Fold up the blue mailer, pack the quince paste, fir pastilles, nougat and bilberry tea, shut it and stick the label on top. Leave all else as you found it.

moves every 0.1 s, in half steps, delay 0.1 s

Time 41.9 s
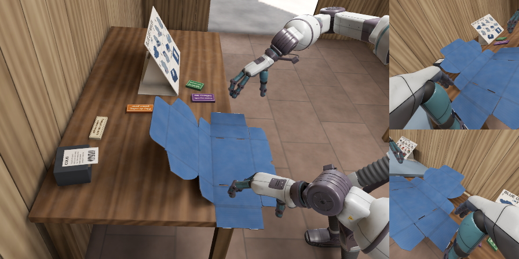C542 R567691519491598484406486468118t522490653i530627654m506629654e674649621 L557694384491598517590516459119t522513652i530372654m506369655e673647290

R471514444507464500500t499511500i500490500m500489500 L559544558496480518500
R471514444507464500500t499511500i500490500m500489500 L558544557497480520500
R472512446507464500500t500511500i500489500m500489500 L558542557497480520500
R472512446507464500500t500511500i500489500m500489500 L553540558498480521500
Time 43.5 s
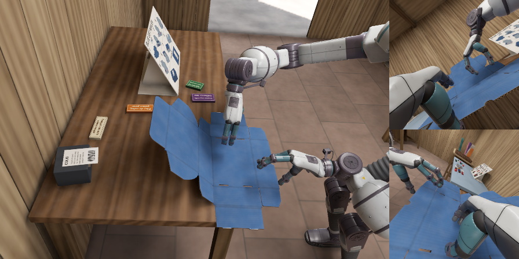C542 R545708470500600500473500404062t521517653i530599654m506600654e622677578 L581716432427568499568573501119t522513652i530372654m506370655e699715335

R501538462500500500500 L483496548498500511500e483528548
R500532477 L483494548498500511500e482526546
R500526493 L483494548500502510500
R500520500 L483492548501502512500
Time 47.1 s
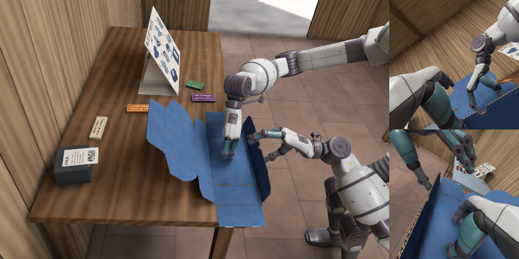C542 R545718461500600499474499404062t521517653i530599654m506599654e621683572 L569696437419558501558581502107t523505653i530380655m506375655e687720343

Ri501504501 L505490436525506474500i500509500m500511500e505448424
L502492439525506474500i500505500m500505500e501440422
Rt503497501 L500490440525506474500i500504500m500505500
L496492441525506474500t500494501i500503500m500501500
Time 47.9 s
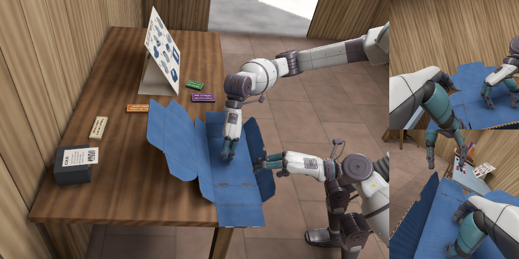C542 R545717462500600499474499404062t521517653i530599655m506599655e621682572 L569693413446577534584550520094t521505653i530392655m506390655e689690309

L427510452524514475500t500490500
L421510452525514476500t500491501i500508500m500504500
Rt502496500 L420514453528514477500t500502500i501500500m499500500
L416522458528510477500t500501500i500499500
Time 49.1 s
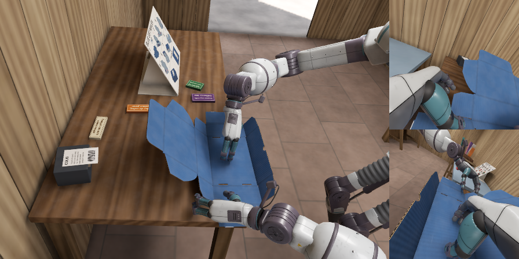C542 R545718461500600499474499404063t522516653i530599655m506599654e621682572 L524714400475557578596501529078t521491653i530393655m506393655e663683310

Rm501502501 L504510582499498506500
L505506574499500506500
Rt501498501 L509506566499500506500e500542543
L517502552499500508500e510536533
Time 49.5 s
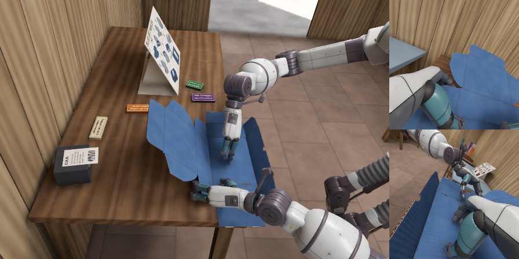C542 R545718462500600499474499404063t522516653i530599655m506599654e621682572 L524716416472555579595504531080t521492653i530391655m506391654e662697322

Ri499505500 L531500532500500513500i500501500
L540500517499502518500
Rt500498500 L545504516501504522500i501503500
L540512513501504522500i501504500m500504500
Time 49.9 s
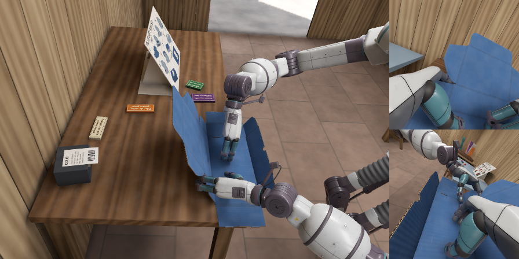C542 R545717461500600500474500404064t522516654i530601655m506599654e621682572 L530715422466553578594515531083t521492653i529389654m506389654e668703326

Rt500503499i500498500m500499500 L528520511502502519500
Rt500509499i500494500m500497500 L516524508502502513500i500503500
Rt500512498i500491499m500496499 L506530505503502508500m500502501
Rt501512499 L500532503
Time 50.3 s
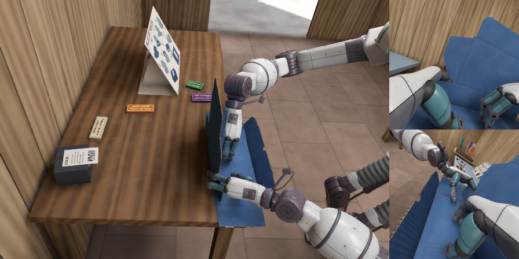C542 R545718461500600500473499404064t521516653i529601654m506599654e621683572 L536716424460548578591528529080t521492653i530392654m506392654e678709329

Rt501509500m500498500 L498536501501500504500i500501501
Rt501503500i500496500m500501500 L498536504t495502500
Rt501501501i501499501m500502501 L498536504t492503500i499501501
Rt501499500i501501500 Lt489504500
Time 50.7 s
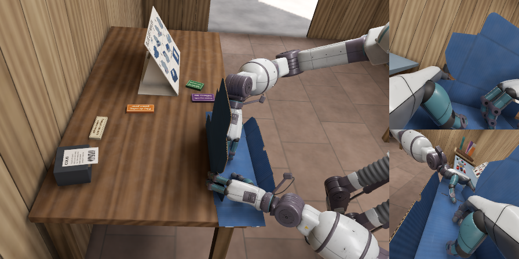C542 R546718462500600500473500404054t521522653i529596654m506596654e621682572 L536718424459546579591531528078t529490653i531390655m506392655e679709330

Rt501498500m500502500 Lt487504500m499500500
Ri500502500 Lt485505499i498505500
R500520500t501497501i500502501 L498532507503500500500t483507499i497504500m499498500
R503520500500504500500 L496532508503502500500t481508498
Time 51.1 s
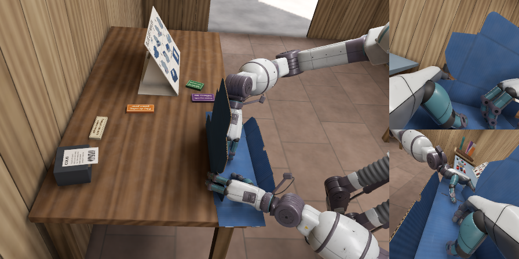C542 R546718462500600500473500404055t521521652i530596654m506597654e621682572 L537719423460547579591531528078t530490654i531390655m505392655e679709329

R506520501500508500500t501497501 L495534506503504500500t480509498m500497499
R508520501500508500500i501503501m500501501 L493534508501506502500t479509497i498502500
R508520501500506497500t503496500 L493532508498506501500t477510497
R506520501500504497500 L495532506498504501500t475510497m501499500
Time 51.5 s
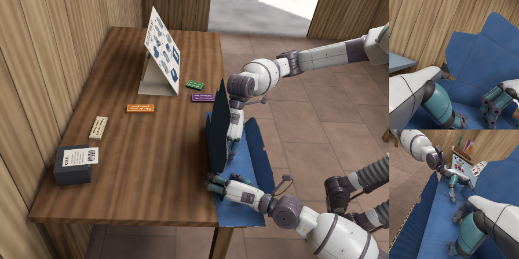C542 R547718461499600500469500405056t518521653i529596654m506598654e622683573 L536719424463546581592530525080t529490654i529391655m505390654e676705326

Lt474510497i500501501
Lt473511496
Lt471511495i501500500
R497512502502496499500 Lt470512495i501501500m500501501
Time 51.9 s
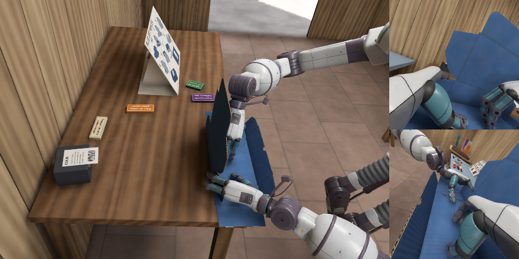C542 R547718461499600499467499405058t519519653i529596655m506599655e623683573 L536718424465545582593529524081t528491654i528391655m506389654e674703324

R486490511502490499500e485480504 Lt473511496i501499500m500500501
R477468522500488497500i500502500 Lt489501500i501501500m500502500
R476458538496500495500t500498501 Lt493494500i500504500m500503499
R486466551491516494500 Lt494487500i500508500m500505499
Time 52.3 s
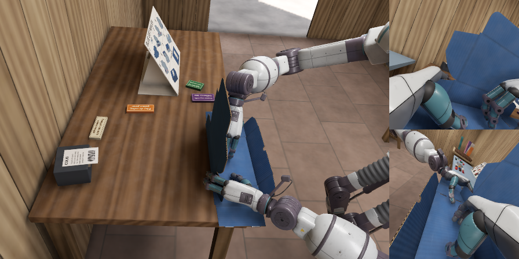C542 R545714464500600499473499404060t521518653i530598655m506599655e621680574 L536718424465545582593528524081t528491654i530390655m506389655e674703324

R495480556488526494500t500499500 Lt492490500i500506500
R498490557487532492500 Lt492497499i500503500m500501500
R501494554487534492500 Lt492505499i500499500m500498500
R502494553487534492500 Lt492507500i499498501
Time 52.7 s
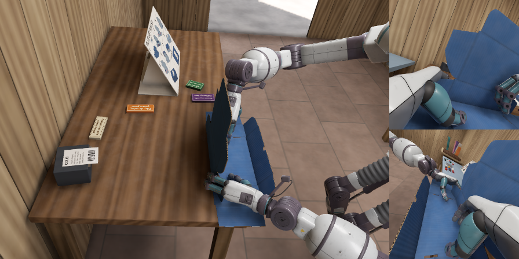C542 R544708475503600491457493410062t521516653i530599655m506599655e628679583 L536719424464547581592530523068t530482654i530394655m506394654e674703324

R502494553487534492500 Lt491508500i499498500m500497500
R501494554487536492500 Lt491509500i499499500
R502494553488536494500
R504496555488534494500 Lt491510500i500499500
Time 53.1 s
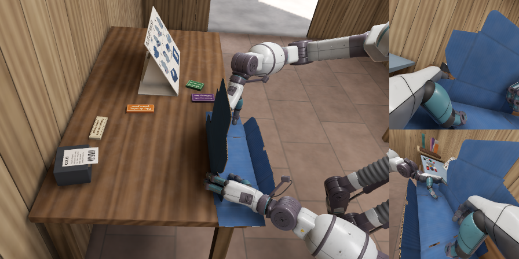C542 R545706486505598480434488426062t521516653i530599655m506599655e640678593 L536719424464546581592531523072t530483653i530390655m506391654e675704324

R502498553487532492500
R497500550486532491500
R494502545483532488500 Lt491511500
R491506544482532486500m499501500 Lm500499500
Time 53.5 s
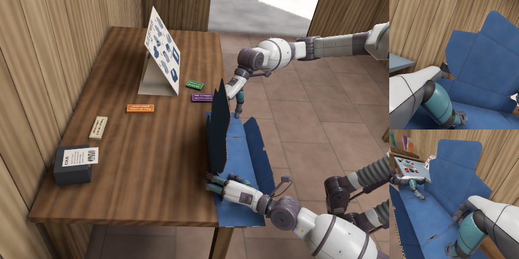C542 R546704497503595469417485446062t521516653i530599655m506599655e651676601 L536719424464546581592531523073t530483653i530388654m506390654e675704324

R488510541482530486500e533492520
R485512536480528487500
R481516532479526486500
R480518530478526484500
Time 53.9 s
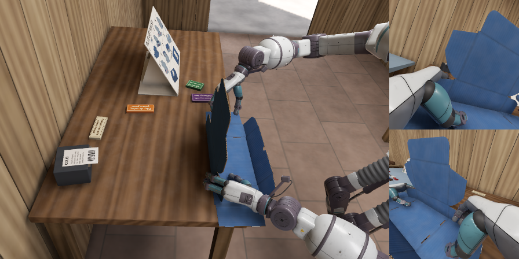C542 R544705505504589455406488468063t521516653i530599655m505599655e658675605 L535719424464546581592531523074t530483653i530388654m506390654e675704324

R479520528476524485500
R473522528476524485500
R458526521474520485500
R446530508473516488500
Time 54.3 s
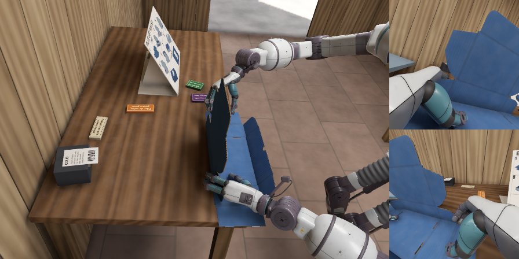C542 R540708511504579439401495488063t521516653i530599655m505599655e662677605 L535719424464546581592531523074t530483653i530388654m506390654e675704324

R440530483475510494500
R452524459482504499500
R489516448490500500500
R527508452496500501500
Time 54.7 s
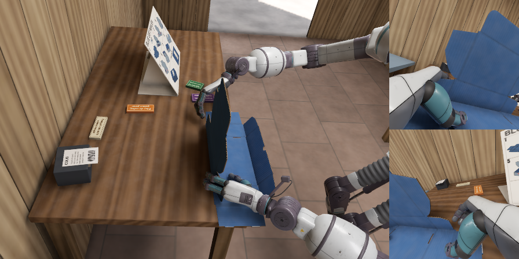C542 R529713507504566425400500495063t521516653i530599655m505599655e657686597 L535719424464546581592531523074t531483653i530388654m506390654e675704324

R553504468
R562502476
R558502467499500498500
R546502451499500498500
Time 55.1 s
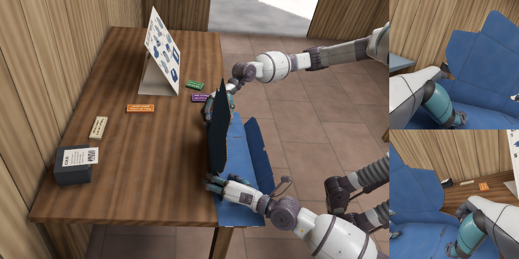C542 R538713500503565424400499496063t521516653i529601655m505600655e663688598 L536719424464546581592531523074t531484653i530388654m506390654e674703324

R528502437503498500500i501496500
R512500433510498500500
R502496439519498498500i501494500
R494490449526496501500i501493500
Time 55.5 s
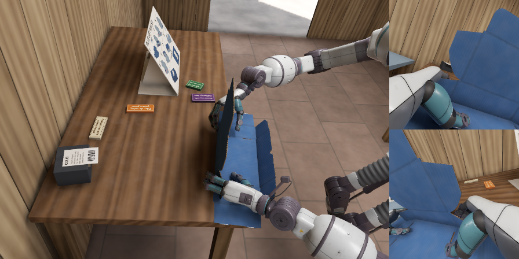C542 R545713489502567426400499497065t521516653i529603655m505600655e664691595 L536720424466546582593529523082t535491653i530388654m506390654e674702323

R490488453530496500500m501498500
R488484454533498500500t500502500i500499500m501500500
R488486454536500501500t500501500i500499500m500499500
R487490470528498501500t501514499i500489499m500495499e442490473
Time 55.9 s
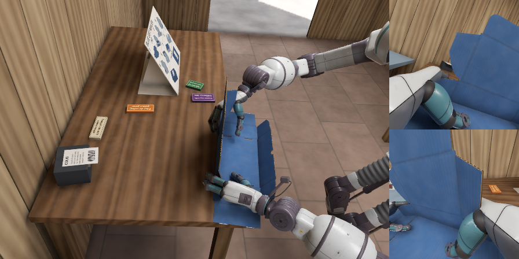C542 R543710480502580440400500496064t521517653i530601655m506600655e653693588 L536720424466545582593529523082t535492653i530388654m506390654e673702323

R486502518504496499500t502527496i500478498m500489498
R490512563483496498500t503533493i500474496m500487497
R494510595479498498500t502522495i499479496m500492498
R499506606483500498500t501517495i499479494m500487498
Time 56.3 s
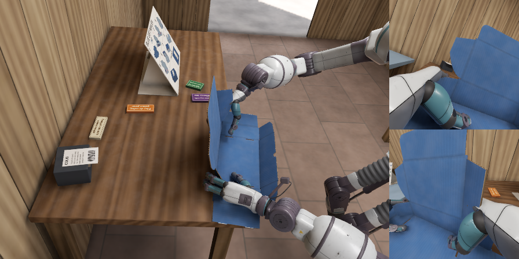C542 R541710483502581441400499496028t523541650i530586654m506590653e653691590 L536720424466545583593528523083t536493653i530389654m506390654e674702323

R506506608489500498500t501513496i500486497m500488499
R517506602494500499500t501512496i500490498m500489499
R533508590496500501500t500513495i500489497m500492499
R550510570498500504500t499513495i500485495m500493499
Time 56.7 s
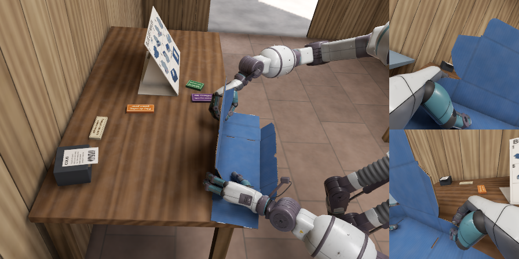C542 R543711505502575434400499496001t525554647i530574652m506577651e665681603 L536720424466545582593528523083t536493653i530389655m506390654e674703324

R566516541499500506500t499511496i500484495
R575518514499500508500t498480508i500508504m500506504
R580518503499500508500
R558514501499498506500t498481506
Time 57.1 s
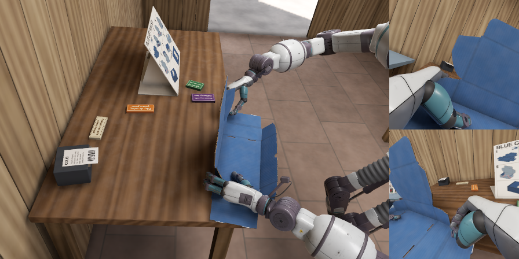C542 R557713515498574433400494496000t523556647i530571652m506572651e681671613 L536720425466545582593529523083t537493653i530389655m506389654e674703324

Rt499492502
R500504500
hold
hold
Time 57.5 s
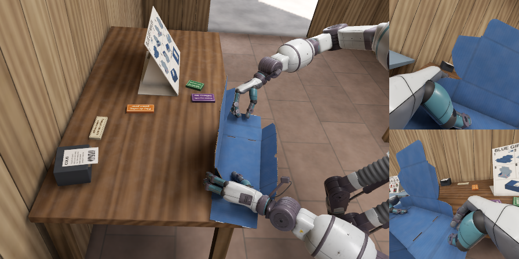C542 R564715515496574433400491496020t521538653i529578655m506578654e687667616 L536720425465545582593529523083t537493653i530389655m506390654e674703324

R498502501500500500500 L497502500500500500500
hold
R499500498
R499500498
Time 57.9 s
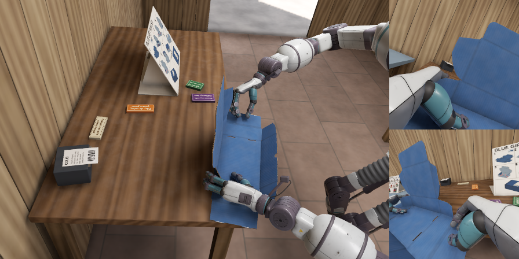C542 R564715515496574433400491496020t521538653i529578655m506578654e687666616 L535719425466544583593527524084t531494654i530389655m506389654e673702323

hold
R502504499 L500516500495498504500
R509506498 L500528500493498508500
R527508500500500503500 L499536498492498509500
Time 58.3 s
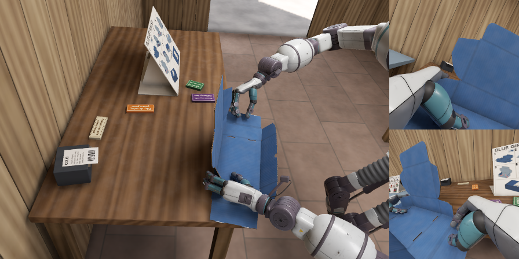C542 R564715515496574433400491496020t521538653i529578655m506578654e687666616 L536719425466544583593528524084t532493654i530389655m506389654e674703324

R552514503500500507500 L498532501492498506500
R570518503499500508500e552454523
R572520503499500508500e547446522 L496524505
R567522500499500506500e540454517
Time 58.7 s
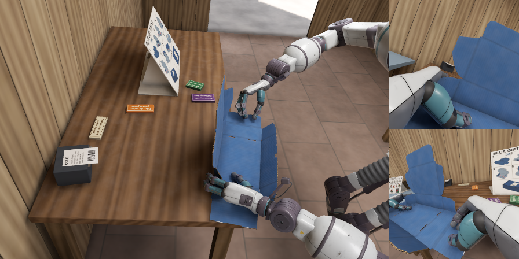C542 R574716515492574433401486496021t521538653i529578655m506580655e695660620 L536721424465545582593530523081t539491653i530389655m506389654e675703324

R551522482m499496499e536498501
R530516463499500498500m499495499e527544482
R511510452m499495499
R497504450
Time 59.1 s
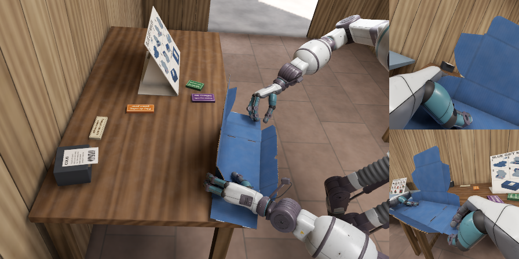C542 R585718512489573433402482496020t521538653i529578655m506579654e704659620 L536721424465545582593529523081t540490653i530389655m506389654e675703324

R479494458m500499501
R464484472m500502502
R452478486m500504503
R448474491m500504502 L496522505
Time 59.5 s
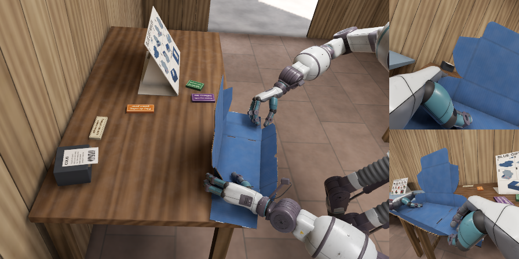C542 R583716504489573433402482496018t521538653i529578655m506574653e701671615 L536721424465545582593529523081t540491653i530389655m506389654e674703324

R449470488m500502500
R452476479500500500500
R461484464t504502500
R474490452
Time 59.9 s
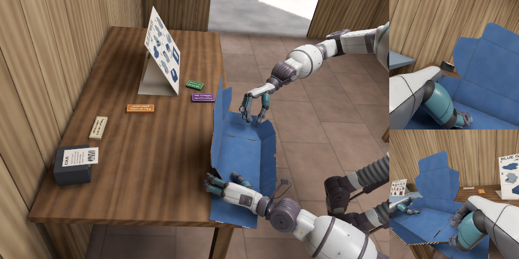C542 R573710501490573433402483496020t518537653i529578655m506578655e692673613 L536721424465545582593529523081t540491653i530389655m506389654e674703324

R487498450
R492498456t500499500
R496500461
R496502461503500500500
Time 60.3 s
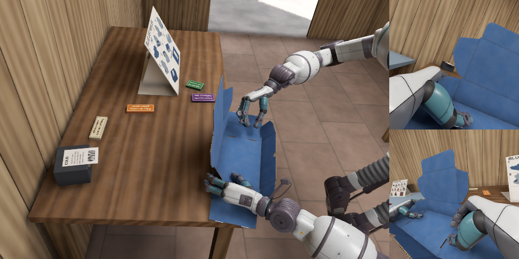C542 R569708491490573432402483496020t522538653i529578655m506578654e686685605 L536721424465545582593529523081t540491653i530389655m506389654e675703324

R494502459506500501500
R489502458508502501500
R487504460512502499500
R486502461514502495500
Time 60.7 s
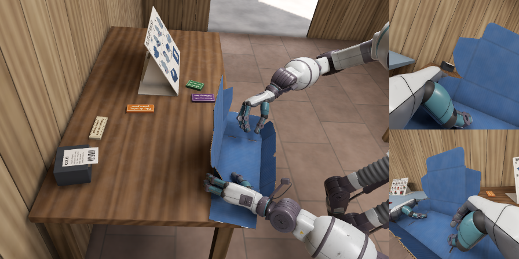C542 R569709483489575435402482496020t522537653i529578655m506578654e682694598 L536721424465545582593529523081t540491653i530389655m506389654e675703324

R485502464516502491500
R484502475513502490500
R488504511500500497500
R496506548489498506500
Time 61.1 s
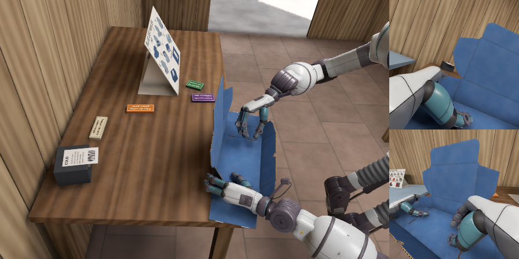C542 R566709475492582443401488496020t522537653i529578655m506578654e672701589 L536721424465545582593529523081t540491653i530389655m506389654e675703324

R502506576483498508500
R502504589482498506500e559422578
R499504596487498502500e548404581
R498504591493500500500e536404571
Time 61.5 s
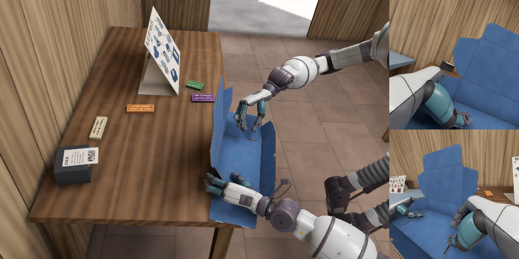C542 R566709489490576435402483496020t522537653i529578655m506578654e683690602 L536721424465545582593529523081t540490653i530389655m506389654e675703324

R498504557496500501500e518438541
R499504518
hold
hold
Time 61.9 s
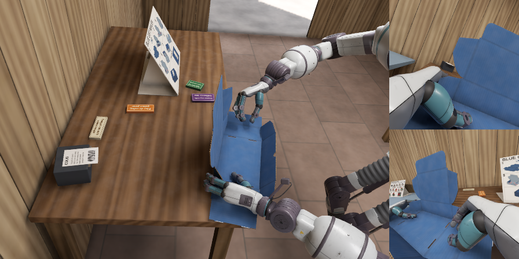C542 R566709502490573432402482496020t522537653i529578655m506578654e687676611 L536721424465545582593529523081t540491653i530389655m506389654e675703324

hold
hold
R496504501
R494506499
hold
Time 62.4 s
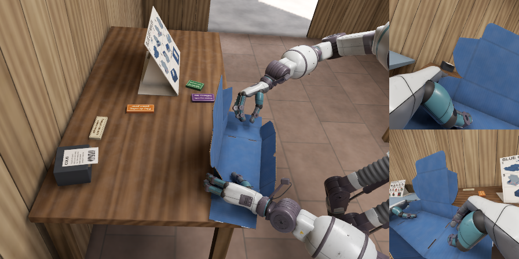C542 R566709501490573433402482496020t522537653i529578655m506578654e687676611 L536721424465545582593529523081t540491653i530389655m506389654e675703324

hold
R497502500502498499500
R493498488509490506500t500497500i500504500m500504500
R489494476518480511500t500493500i500508500m500507500
